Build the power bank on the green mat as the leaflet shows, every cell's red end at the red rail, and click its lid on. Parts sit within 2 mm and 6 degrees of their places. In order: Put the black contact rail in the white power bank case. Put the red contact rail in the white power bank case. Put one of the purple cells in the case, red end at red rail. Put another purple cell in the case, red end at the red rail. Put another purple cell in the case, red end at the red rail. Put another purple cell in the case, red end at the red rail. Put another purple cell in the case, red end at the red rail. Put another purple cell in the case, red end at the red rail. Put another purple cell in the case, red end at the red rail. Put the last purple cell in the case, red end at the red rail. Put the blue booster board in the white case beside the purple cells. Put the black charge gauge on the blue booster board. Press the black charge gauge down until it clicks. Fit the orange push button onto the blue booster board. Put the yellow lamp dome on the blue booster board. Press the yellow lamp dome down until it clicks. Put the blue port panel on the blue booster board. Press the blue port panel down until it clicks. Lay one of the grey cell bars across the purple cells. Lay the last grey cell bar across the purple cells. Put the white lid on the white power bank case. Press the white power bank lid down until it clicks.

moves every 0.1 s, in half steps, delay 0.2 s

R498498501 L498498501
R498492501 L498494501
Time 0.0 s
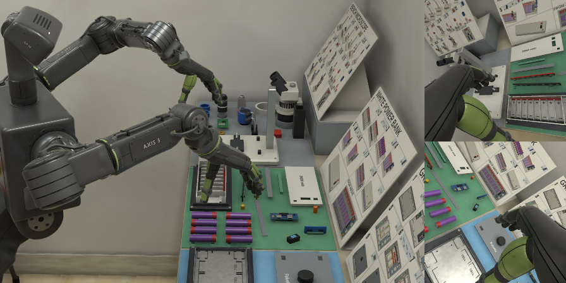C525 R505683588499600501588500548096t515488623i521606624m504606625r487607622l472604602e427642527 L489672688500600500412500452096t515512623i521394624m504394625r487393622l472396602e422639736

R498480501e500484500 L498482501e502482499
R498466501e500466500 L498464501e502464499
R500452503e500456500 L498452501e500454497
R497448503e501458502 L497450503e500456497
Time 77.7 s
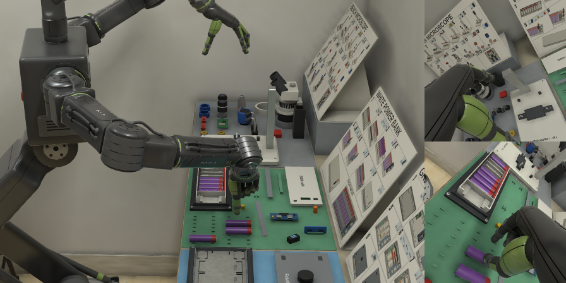C525 R513721638500600499501501600010t515529624i515564626m507543574r490540566l479539559e452653582 L507651739500600501402500482096t515512623i521394624m504394625r487393622l472396602e449623801

hold
hold
hold
R500510503
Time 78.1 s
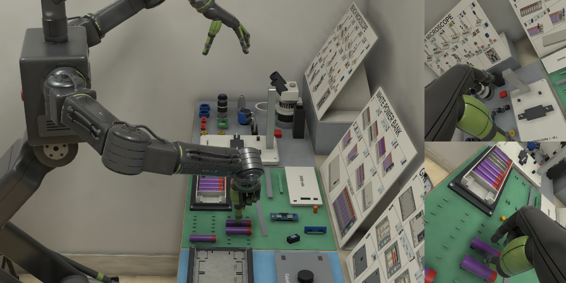C525 R513725636499600500501500600010t515529624i515564626m507543574r490540566l479539559e452654582 L507651739500600501402500482096t515512623i521394624m504394625r487393622l472396602e449623801

R501522504
R498524504
R498516501
R498508501
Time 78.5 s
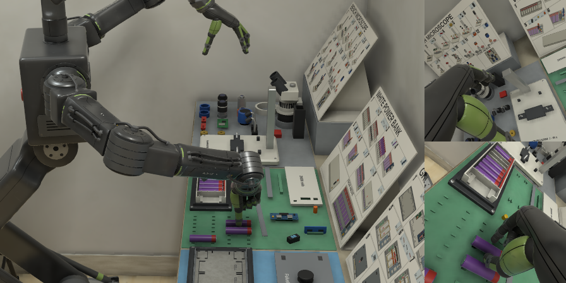C525 R514729637499600500502500600010t515529624i515564626m507543574r490540566l479539559e453655583 L507651739500600501402500482096t515512623i521394624m504394625r487393622l472396602e449623801

hold
hold
Rt500504500i501494500
hold
Rt500504500i501493500
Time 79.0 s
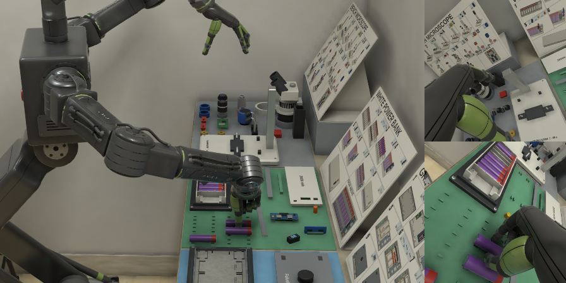C525 R514731637500600500502500600009t515530624i515564626m507543574r490540566l479539559e453656583 L507651739500600501402500482096t515512623i521394624m504394625r487393622l472396602e449623801

Rt500502499i501496498
Rt500507498i501492497m500500498r500500498l500500499
Rt501511497i502488496m500500497r500500497l500500497
Rt501512496m500500497
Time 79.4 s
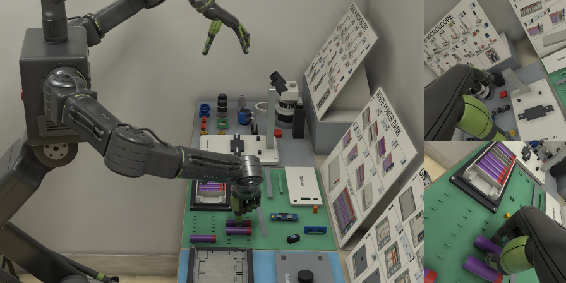C525 R514730637499600500502500600006t515531625i516561626m507543574r490540566l479539559e453656583 L507651739500600501402500482096t515512623i521394624m504394625r487393622l472396602e449623801

Ri502488496m500500497r500500497l501500497
Rt501511497m500500497r500500497
Rm500500497l501501498
Rm500500497r500500497l500500498
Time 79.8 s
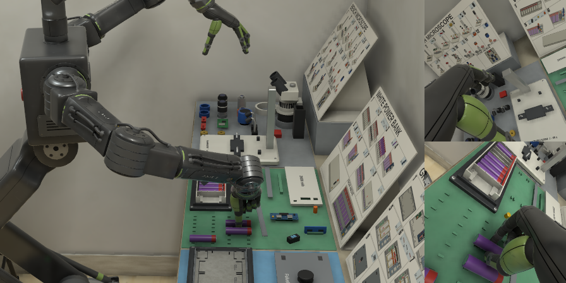C525 R514731637499600500502500600005t515532624i516560626m507544572r490540563l479539557e453656583 L507651739500600501402500482096t515512623i521394624m504394625r487393622l472396602e449623801

R498494501
R498480501m500500497r500501497l500500498
R497464505
R493446519497500497500m500500497r500501498l500501498e495476494
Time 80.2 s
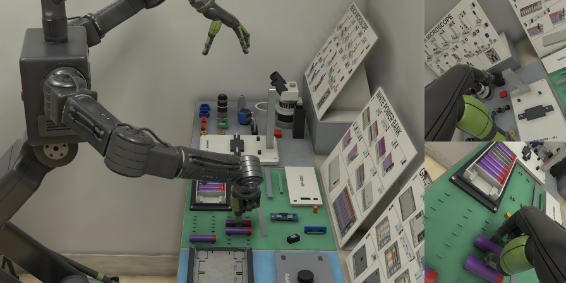C525 R514730637499600500502500600005t515532624i516560625m507544568r490540560l479540554e453656583 L507651739500600501402500482096t515512623i521394624m504394625r487393622l472396602e449623801

R486438536495500497500
R480446565490500495500
R473464594488502495500m500501498r499501499l500501499
R468480613485502495500e538476528
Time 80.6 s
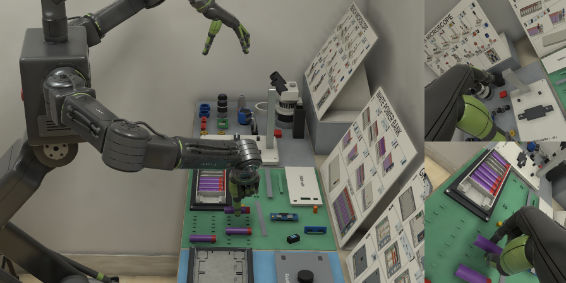C525 R512721640501600498502502600005t515532624i516560625m507544564r490541557l478541552e452652582 L507651739500600501402500482096t515512623i521394624m504394625r487393622l472396602e449623801

R464492618483502493500e552474542
R463496616483502493500r500502499e561474555
R465496612486500493500e565472566
R467500603486500493500e561476571
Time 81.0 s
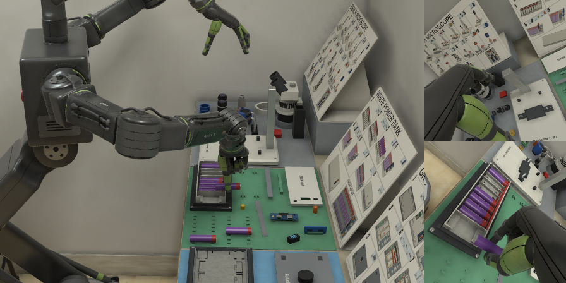C525 R506716662505599486503513599005t515532624i516560625m507545563r490542556l478541551e460647588 L507651739500600501402500482096t515512623i521394624m504394625r487393622l472396602e449624801

R472502590488502495500e554478572
R476506576492502497500e545486567
R480508562495502497500e535492559
R484518540496500498500
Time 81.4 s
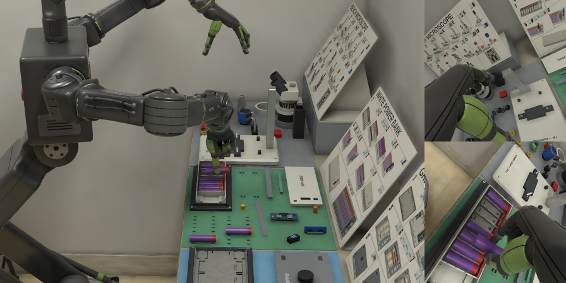C525 R499717684509597476504524597005t515532624i516560625m507545562r490543556l478542551e473642604 L507651740500600501402500482096t515512623i521394624m504394625r487393622l472396602e449623801

R491522521
R497514508t502512496i501490497
hold
hold
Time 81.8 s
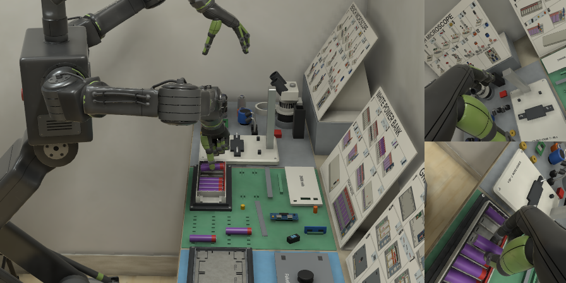C525 R496720693511595472505527596005t515532624i516560625m507545562r490543556l478542551e479642613 L507651740500600500402500482096t515512623i521394624m504394625r487393622l472396602e449623801

hold
hold
R496502498
R495508497498498501500
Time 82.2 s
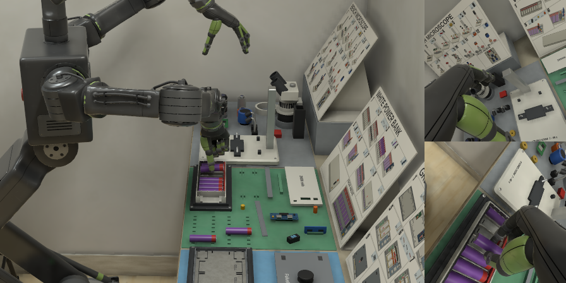C525 R496721693511596473505527596005t516533624i515561626m507545562r490543556l478542551e479642614 L507651740500600500402500482096t515512623i521394624m504394625r487393622l472396602e449623801

R493510495
R493506498500498503500
R497504500501498510500
R500504500500500516500
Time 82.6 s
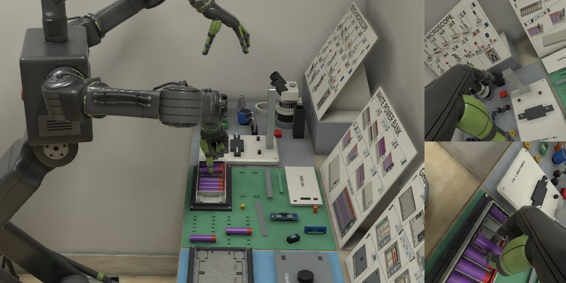C525 R496723693510595472504528596005t516533624i515561626m507545562r490543556l478542551e479643614 L507651740500600500402500482096t515512623i521394624m504394625r487393622l472396602e449623801

R500504500500500516500
R500502500500500513500
hold
hold
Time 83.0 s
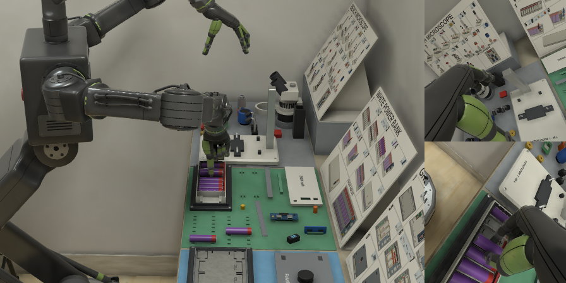C525 R496724693502596473500527596005t515533624i515561626m507545562r490543556l478542551e479645614 L507651740500600500402500482096t515512623i521394624m504394625r487393622l472396602e449623801

hold
Rt501505499i501494499
Rt501500500i500499500
Rt500498500i500502500
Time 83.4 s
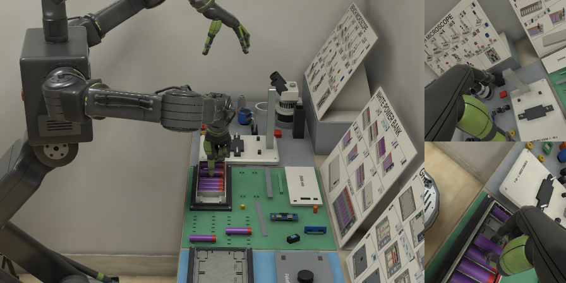C525 R496724693499596473500527596005t515533624i515561626m507545562r490543556l478542551e480646614 L507651740500600500402500482096t515512623i521394624m504394625r487393622l472396602e449623801

R499494498t500497500i500503500
R502478490
R504464478502500499500i500503500m500500502r500499501l500499501
R511468451506500500500r500499502e474492454
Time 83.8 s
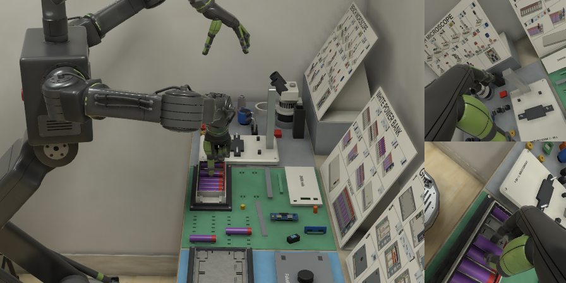C525 R496724693499596473500527596008t515531624i515563626m507545562r490543556l478542551e480646614 L507651740500600500402500482096t515512623i521394624m504394625r487393622l472396602e449623801

R517478422508500501500t500499500i500501499m500500505r500498506l500499504e458498433
R523488398510502499500m499499508r500499504l501499504
R527494387513502500500r500499506l501499506
R528496383516500500500m500501504r500499505
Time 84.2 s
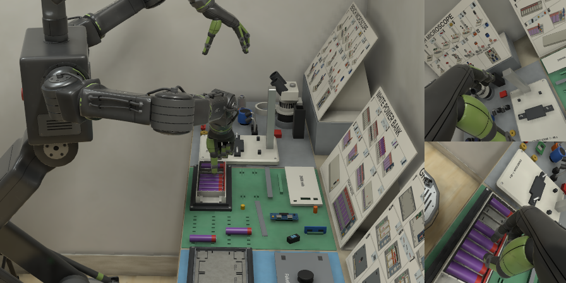C525 R498718683499597476500524597011t515529624i515566626m507545565r490542558l478540552e473644604 L507651740500600500402500482096t515512623i521394624m504394625r487393622l472396602e449623801

R527498381516500500500m500500502l500499504
R527500384513500500500m500500502l500500502e438514450
R527500387513500500500r500500501e450506464
R524502400513500500500m500500502
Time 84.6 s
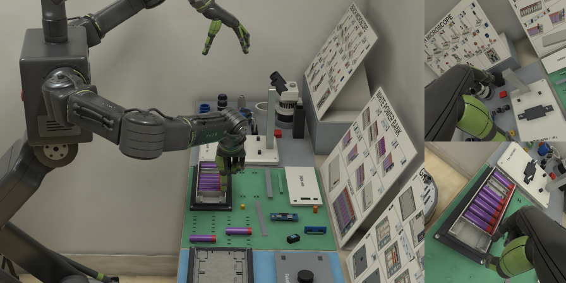C525 R505717658499599488501512599011t515529624i515566625m506544572r490540565l478539558e458650587 L507651739500600501402500482096t515512623i521394624m504394625r487393622l472396602e449623801

R521506411510500499500
R517516427507500499500
R513522444504500499500
R507528468
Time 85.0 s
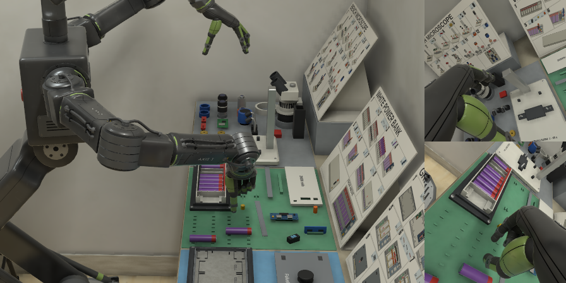C525 R511719636499600498501502600011t515529624i515566625m506544574r490540566l478539559e449652581 L507651739500600501402500482096t515512623i521394624m504394625r487393622l472396602e449623801

R502528487500500500500
R499516498
hold
hold
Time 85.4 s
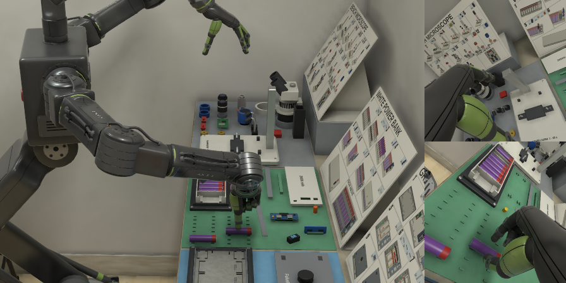C525 R513725627500600500501500600011t515529624i515566625m506544574r490540566l478539560e449654580 L507651739500600501402500482096t515512623i521394624m504394625r487393622l472396602e449624801

R500510506
R501522507
R500522506
R500516503
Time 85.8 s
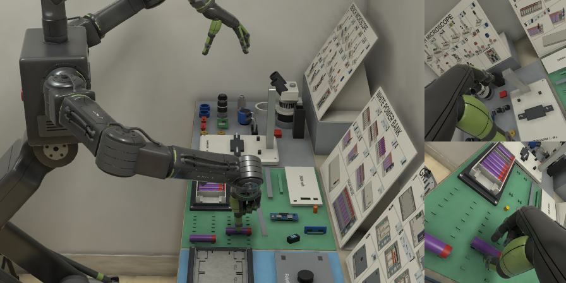C525 R513726628500600500501500600011t515529624i515566625m506544574r490540566l478539559e450655581 L507651739500600501402500482096t515512623i521394624m504394625r487393622l472396602e449623801

R498508501
hold
hold
Rt500504500i500496500
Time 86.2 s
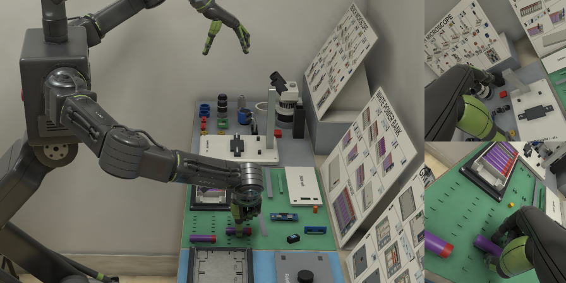C525 R514731628500600500501500600011t515529624i515566625m506544574r490540566l478539560e451656582 L507651739500600501402500482096t515512623i521394624m504394625r487393622l472396602e449623801

hold
Rt500504500
Rt500499500i500496500
Ri500496500
